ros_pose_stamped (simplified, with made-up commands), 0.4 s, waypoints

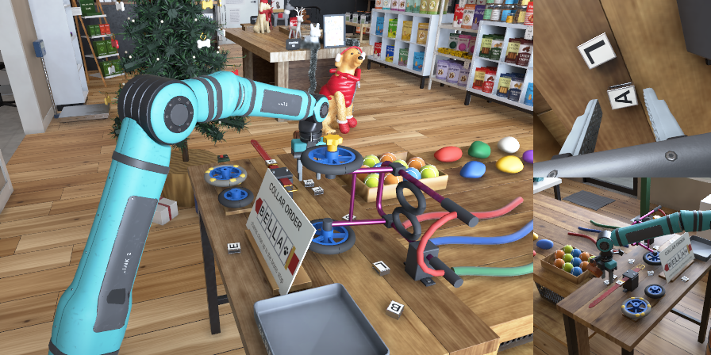R 656 571 34, 0 0 -100, -100 -2 0, 48. Camera 378 -570 598, 11 89 -44, 99 -13 -1
pose: {position: {x: 0.6557, y: 0.5708, z: 0.0341}, orientation: {x: -0.714, y: 0.700, z: 0.001, w: 0.000}}
gripper: {position: 0.0484}

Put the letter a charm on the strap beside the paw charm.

pose: {position: {x: 0.6548, y: 0.5703, z: 0.0152}, orientation: {x: -0.714, y: 0.700, z: 0.001, w: 0.000}}
